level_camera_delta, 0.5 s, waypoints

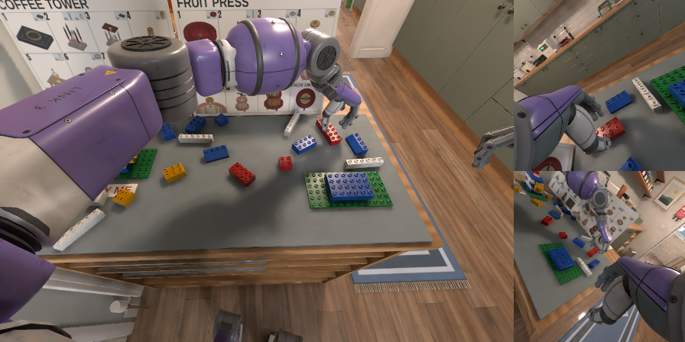R 410 273 189, 0 100 0, -48 0 88, 41, tips 15 19 124, 24 75 125, 7 75 125, -10 41 66. L 216 378 421, 0 100 0, -96 0 -27, 41, tips 15 -19 124, 24 -75 125, 6 -75 125, -10 -40 66. Base. Head 15 55. Camera 434, 0 82 57, 100 0 0

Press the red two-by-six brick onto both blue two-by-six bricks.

R500500500500500500501t500500500r500500500 L500528500500500499488t500495500i500508500m500508500r500500499 B500500500
